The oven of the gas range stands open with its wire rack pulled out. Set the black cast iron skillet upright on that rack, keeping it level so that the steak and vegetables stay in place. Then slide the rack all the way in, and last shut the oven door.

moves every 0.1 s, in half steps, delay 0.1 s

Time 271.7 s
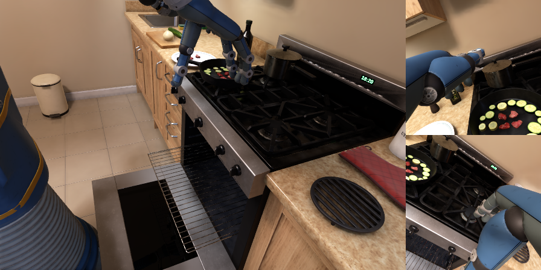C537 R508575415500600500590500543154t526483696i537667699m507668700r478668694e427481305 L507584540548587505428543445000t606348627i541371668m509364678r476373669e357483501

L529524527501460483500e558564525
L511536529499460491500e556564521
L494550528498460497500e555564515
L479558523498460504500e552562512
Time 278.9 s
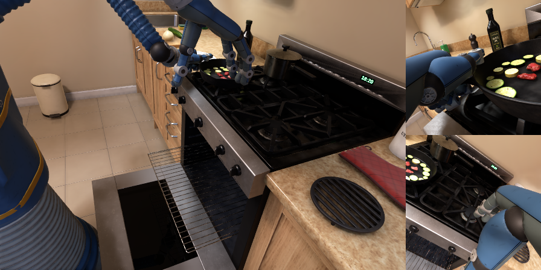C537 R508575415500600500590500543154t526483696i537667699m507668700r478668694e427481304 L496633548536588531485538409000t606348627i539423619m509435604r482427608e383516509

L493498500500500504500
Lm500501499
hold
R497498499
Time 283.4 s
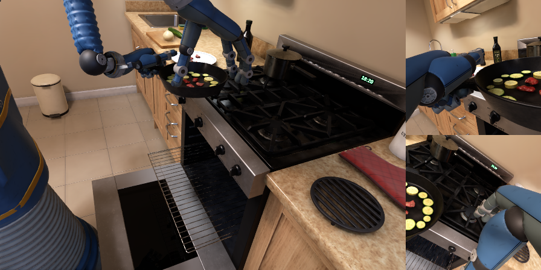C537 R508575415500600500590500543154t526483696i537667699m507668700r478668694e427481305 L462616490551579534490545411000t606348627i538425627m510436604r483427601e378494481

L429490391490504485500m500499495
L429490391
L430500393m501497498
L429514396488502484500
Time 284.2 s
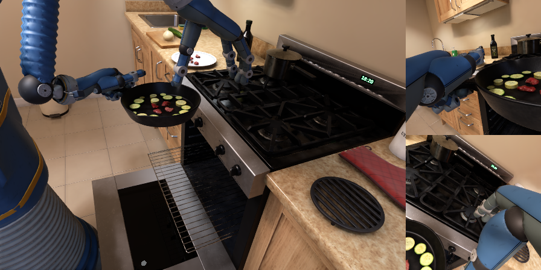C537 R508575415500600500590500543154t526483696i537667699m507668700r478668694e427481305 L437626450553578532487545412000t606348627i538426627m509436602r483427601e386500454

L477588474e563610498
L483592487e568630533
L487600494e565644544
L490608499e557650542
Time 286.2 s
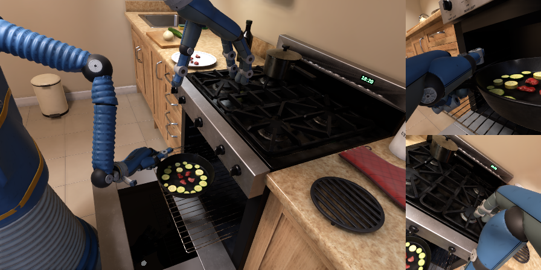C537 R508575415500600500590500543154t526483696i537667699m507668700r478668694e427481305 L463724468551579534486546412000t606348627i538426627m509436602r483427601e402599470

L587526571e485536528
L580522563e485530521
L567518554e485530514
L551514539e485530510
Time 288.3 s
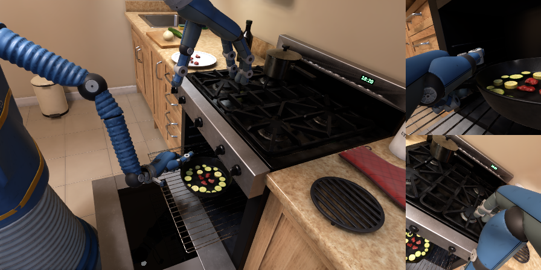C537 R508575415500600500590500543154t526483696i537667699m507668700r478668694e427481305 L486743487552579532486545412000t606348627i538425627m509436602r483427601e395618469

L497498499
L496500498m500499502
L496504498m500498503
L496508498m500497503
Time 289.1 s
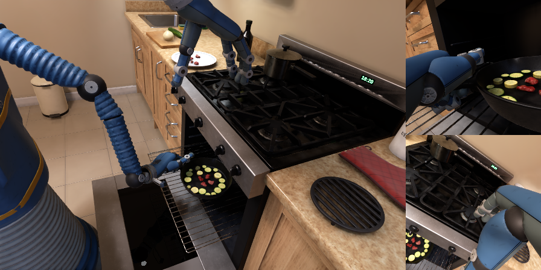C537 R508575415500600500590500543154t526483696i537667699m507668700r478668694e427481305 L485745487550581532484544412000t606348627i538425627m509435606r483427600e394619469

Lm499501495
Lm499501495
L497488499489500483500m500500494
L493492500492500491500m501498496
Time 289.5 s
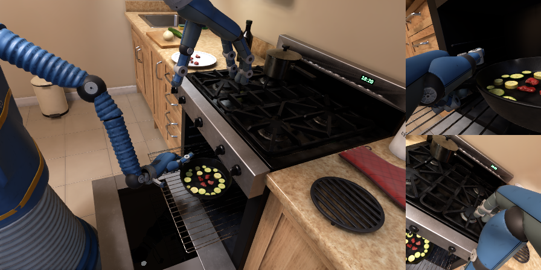C537 R508575415500600500590500543154t526483696i537667699m507668700r478668694e427481305 L485745487551580533485545412000t606348627i538426627m509437603r483427600e394619469

L489494502493498497500m501497498
L487496501495498503500
L487496501494500502500
L491494501493500497500
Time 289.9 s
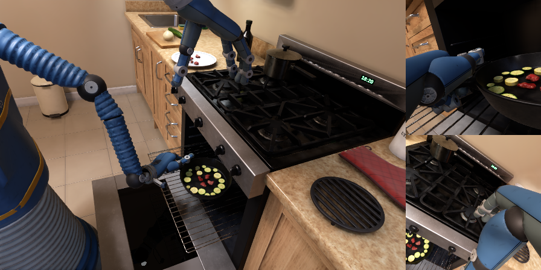C537 R508575415500600500590500543154t526483696i537667699m507668700r478668694e427481305 L484746487547582533483545412000t606348627i538425625m509437601r483427601e394619469

Lm500499505
hold
Lm500499506
hold
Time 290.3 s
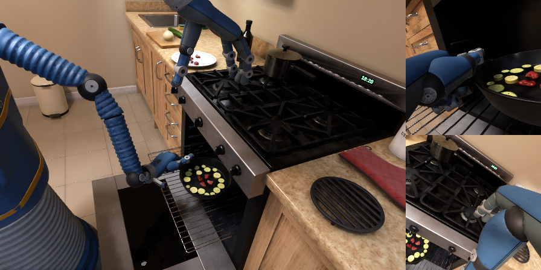C537 R508575415500600500590500543154t526483696i537667699m507668700r478668694e427481305 L483746487545583533482545412000t606348627i539424623m510436604r483427600e395618469

L498502501503500517500i501482515m499478531r495487534
L500500500505500523500i502467529m499464549r496460560
L500500500503500519500i501465529m500465543r499452556
L498498501i500475516m500480520r503462527
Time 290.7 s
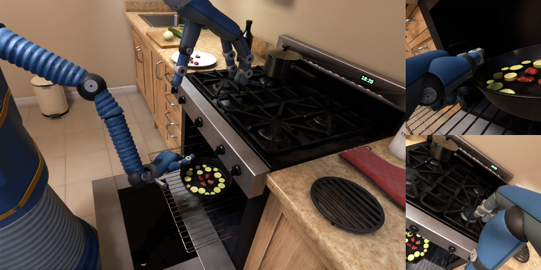C537 R508575415500600500590500543154t526483696i537667699m507668700r478668694e427481305 L483746487537586536478546414000t606348627i540408641m509417638r478416635e395617468

L494494499i500491505m500490507r500483508
L494482502498502501500i500500499m500502498r498491503
L492462503499500503500t499499500i501503498m500502498r497502499
L489436505500500504500t497498500i500504498m500503497r497505498
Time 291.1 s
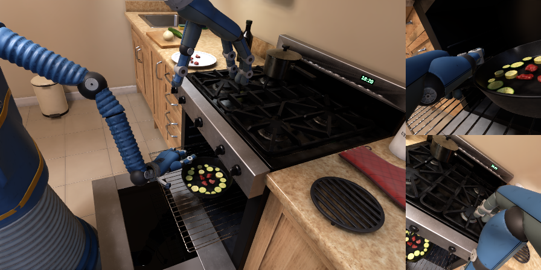C537 R508575415500600500590500543154t526483696i537667699m507668700r478668694e427481305 L483745488534587536476545414000t606348627i540386656m509396658r479377663e396615469

L477418501501502509500t494497499i500504497m500503497r499507497
L464404495503508512500t492496499i500505497m500503497r500507497
L441418473502516515500t492496499i500504497m500503497r500506497
L419452454503528517500t493497499i500503498
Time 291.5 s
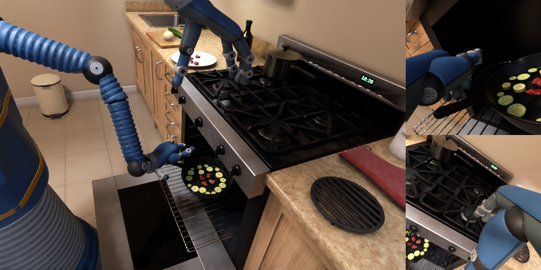C537 R508575415500600500590500543154t526483696i537667699m507668700r478668694e427481305 L480731488532588536473545415000t600345626i540391652m509400654r477384659e402599476

L402488439503534517500t508504502i500505500m500494506r501516493e503462527
L396506433503538517500r501513494e497490525
L396510428502540515500r501510495e497496518
L397508430502540515500t503502500r500503498e502492499
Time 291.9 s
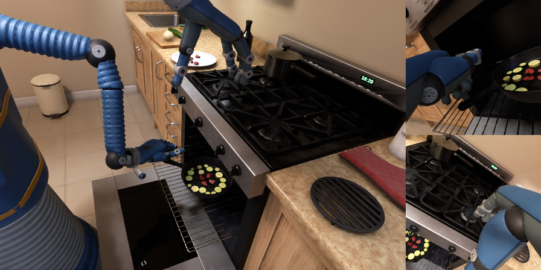C537 R508575415500600500590500543154t526483696i537667699m507668700r478668694e427481305 L464725478531590532452544424000t603346627i540397651m509396658r478399653e404588481

L396508428503540517500e499500506
L396510428502540518500e495508515
L399520429502540518500e495516508
L402534431501540516500e491534508
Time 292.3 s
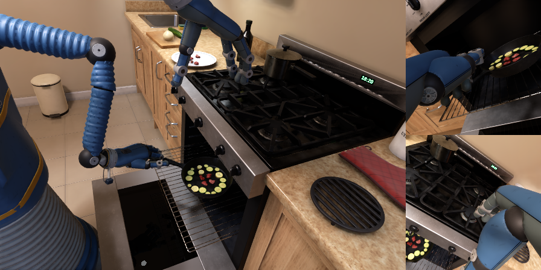C537 R508575415500600500590500543154t526483696i537667699m507668700r478668694e427481305 L446727465531591526430540441000t606348627i540397651m509395659r478402651e403587482

L418558438501534513500e484560505
L442588454500524512500e477584498
L473608468500514507500
L493614481
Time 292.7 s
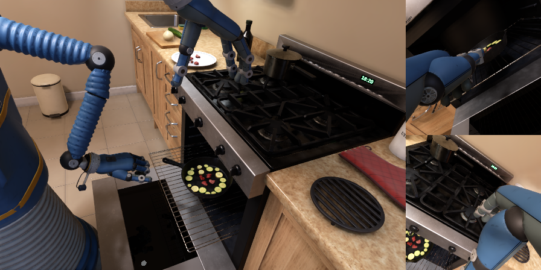C537 R508575415500600500590500543154t526483696i537667699m507668700r478668694e427481305 L431737454529593521416535459000t606348627i540397651m509395659r478402651e401597482

L503598489
L501576494e473566495
L501548497e476546510
hold
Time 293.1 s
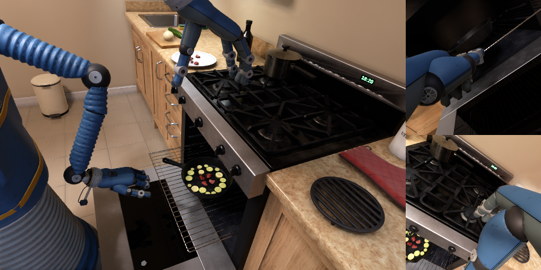C537 R508575415500600500590500543154t526483696i537667699m507668700r478668694e427481305 L431756451528594520414534461000t606348627i540397651m509395659r478402651e396612478

hold
L497498499
hold
hold
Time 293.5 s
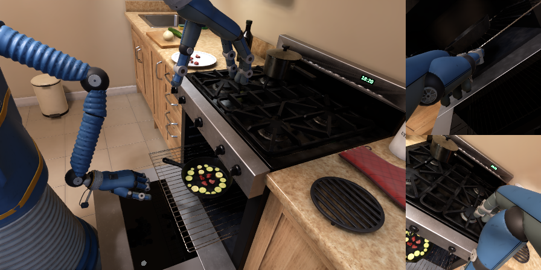C537 R508575415500600500590500543154t526483696i537667699m507668700r478668694e427481305 L431759451528594520414533461000t606348627i540397651m509395659r478402651e395615479

hold
hold
L500498500
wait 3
L510498505496500498500i500485511m500483512r499485512
L526498512492500495500i500479513m500477514r499478515
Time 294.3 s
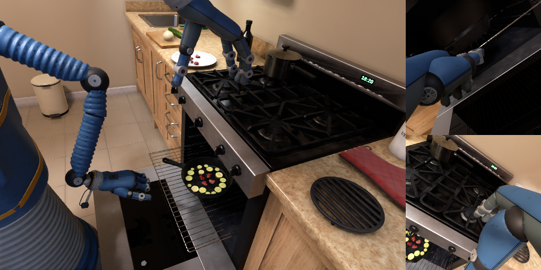C537 R508575415500600500590500543154t526483696i537667699m507668700r478668694e427481305 L431759451528594519414533461000t606348627i540397651m509395659r478402651e394616479

L538498519491500494500m500480511
L539496520492500495500i501486506m500485507r499486506
L537496521m500491504r499492504
L537494521
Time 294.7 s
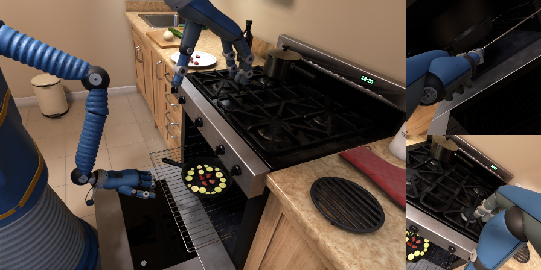C537 R508575415500600500590500543154t526483696i537667699m507668700r478668694e427481305 L437759453530594515415534460000t606348627i541375665m509370675r477379666e394615481

L539496520r500498501
L545496523
L561496530
L573496537m500497500
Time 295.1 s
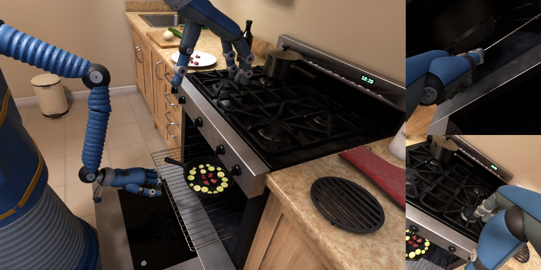C537 R508575415500600500590500543154t526483696i537667699m507668700r478668694e427481305 L445759456531594515415534459000t606348627i541370667m509366677r476374669e395613483

L580494541
L583494542498502501500
L583494542m500498501
L583494542
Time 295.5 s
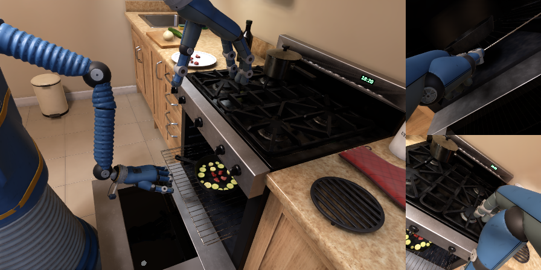C537 R508575415500600500590500543154t526483696i537667699m507668700r478668694e427481305 L458760463531594515415534459000t606348627i541370667m509365677r476374669e396611484

L582494540
L580494541e495508508
L580494541
L578494541
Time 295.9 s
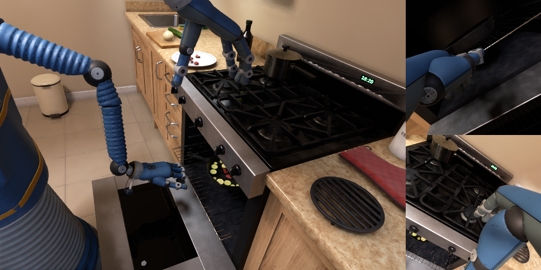C537 R508575415500600500590500543154t526483696i537667699m507668700r478668694e427481305 L472760470531594515415534459000t606348627i541370667m508365678r476374669e396610484

L574494539
L566494534m500498500
L552494526
L535494518
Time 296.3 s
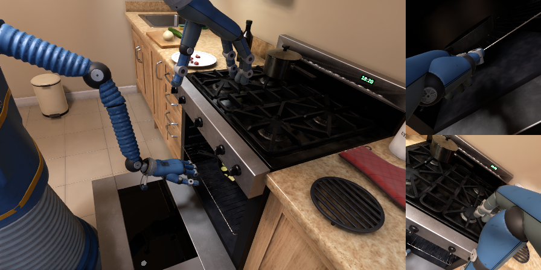C537 R508575415500600500590500543154t526483696i537667699m507668700r478668694e427481305 L488760477530594515415534460000t606348627i541370667m509364678r476374669e395612484

L518494510m500499499
hold
hold
hold
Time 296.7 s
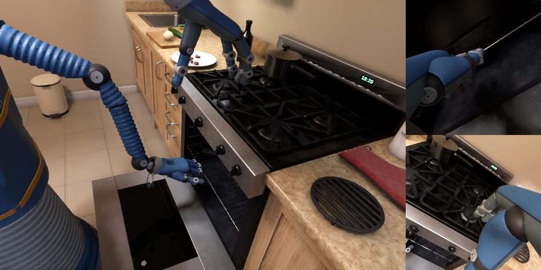C537 R508575415500600500590500543154t526483696i537667699m507668700r478668694e427481305 L493759480530594514415534460000t606348627i541370667m508365677r476374669e395613483

hold
hold
L502496503m500498501
L505496504
L509496506
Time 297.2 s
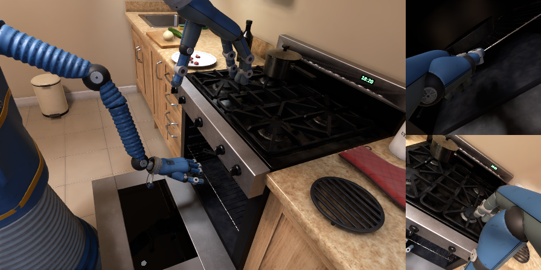C537 R508575415500600500590500543154t526483696i537667699m507668700r478668694e427481305 L494759480531594515415535460000t606348627i541370667m509365677r476374669e395614483

L511496507
L511496507
L511496507
L509496506
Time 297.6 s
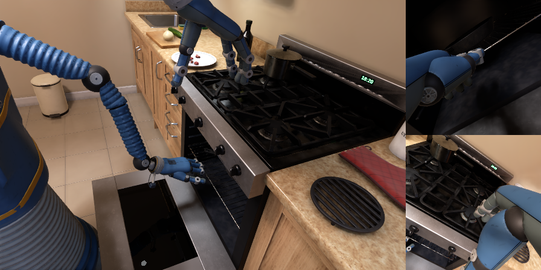C537 R508575415500600500590500543154t526483696i537667699m507668700r478668694e427481305 L496759481531594515415535460000t606348627i541370667m508365678r476374669e394615482

L511496507
L514496510m500496500
L516496511
L497496502499500503500
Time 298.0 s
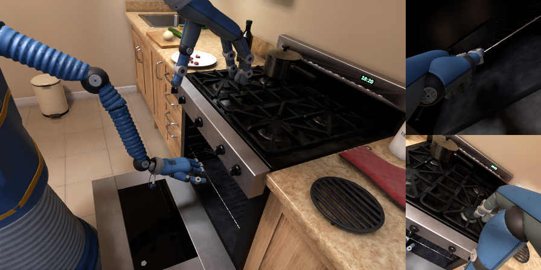C537 R508575415500600500590500543154t526483696i537667699m507668700r478668694e427481305 L497759481533593515416537459000t606348627i541370667m508368677r476374669e394616481

Lm501492501
L494494502497502507500
hold
L499496503
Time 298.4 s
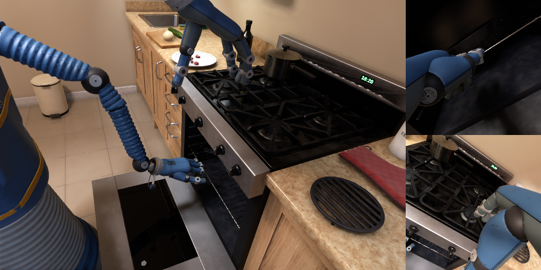C537 R508575415500600500590500543154t526483696i537667699m507668700r478668694e427481305 L496759481534593516417537459000t606348627i541370667m509364678r476374669e394617481

Lm500497500
L496496500499502506500
L476496492
L449496483499502506500m500498500
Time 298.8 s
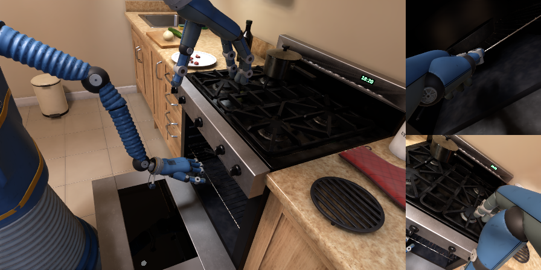C537 R508575415500600500590500543154t526483696i537667699m507668700r478668694e427481305 L496759481533593515416537459000t606348627i541370667m509363678r476374669e394616482

L413498470503504508500m500502500
L389498473509510511500m500503500
L378498494523522518500m500503500
L380498524533530526500
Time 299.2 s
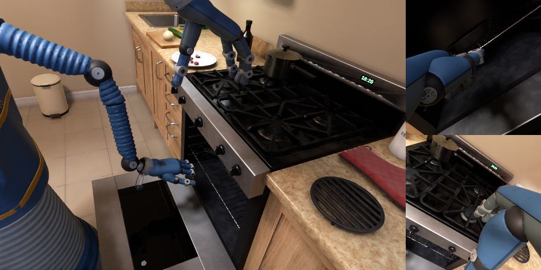C537 R508575415500600500590500543154t526483696i537667699m507668700r478668694e427481305 L480758476530594518413535465000t606348627i541370667m509363678r476374669e396610485

L386498541539536532500
L391498548542538533500
L390498550543538534500
L391496552545538533500e511468495
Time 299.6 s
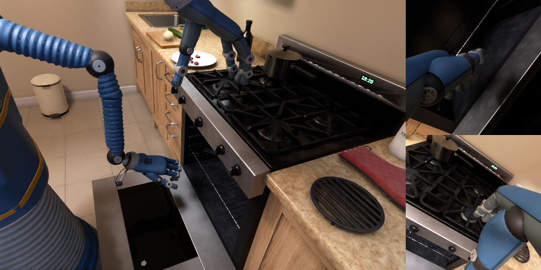C537 R508575415500600500590500543154t526483696i537667699m507668700r478668694e427481305 L462758483522592532404527490000t606348627i541370667m509364678r476374669e399600485

L394496553544538532500e503480512
L394498550543538530500e503484508
L395498552543540530500e499492513
L397496551543542527500e500494504
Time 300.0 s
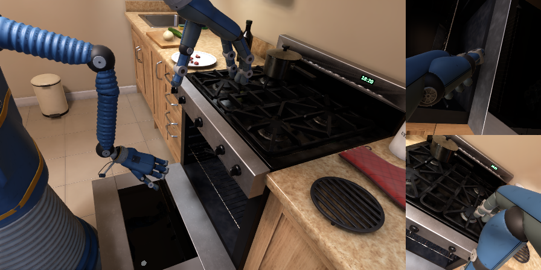C537 R508575415500600500590500543154t526483696i537667699m507668700r478668694e427481305 L440757495518582554403505524000t606348627i541370667m509364678r476374669e401595486

L398496552543542527500e502500492
L401496548542542526500e499506498
L403496549542542526500e497510499
L405498548542542526500e496516500
